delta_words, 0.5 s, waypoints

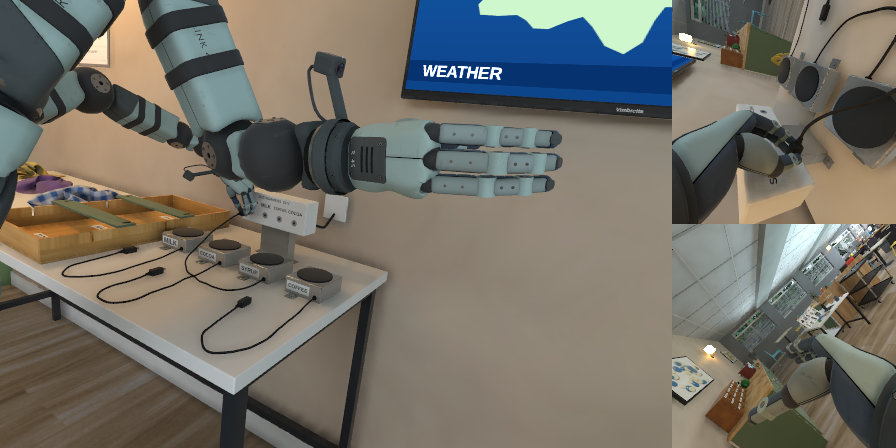R 127 -8 295, 98 -13 12, 12 0 -99, 81, tips 13 -10 103, 18 89 104, 3 90 105, -11 90 102. L -228 239 1028, 20 92 34, -87 0 50, 10, tips 13 -28 104, 20 -50 106, 5 -50 105, -9 -37 47. Base. Camera 1192, 3 23 97, 99 -13 0

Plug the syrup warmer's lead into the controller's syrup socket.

R right 0 tipaway 0 L right 5 up 1 away 9 cw 1 close 10t502477490i498512495m500511495r500500500 B500500500
